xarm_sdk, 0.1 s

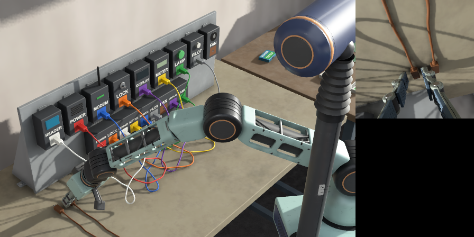R 280 727 29, 44 38 -81, -64 77 0, 32. Base. Camera -992 559 1209, 81 -9 -58, -12 -99 0
arm.set_servo_cartesian([280.5, 727.0, 29.2, 179.7, 35.5, -140.2])
arm.set_gripper_position(196)
base.move(0.0, 0.0, 0.0)

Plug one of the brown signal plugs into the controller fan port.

arm.set_servo_cartesian([281.5, 727.4, 24.9, 179.7, 35.5, -140.3])
base.move(0.0, 0.1, 0.0)
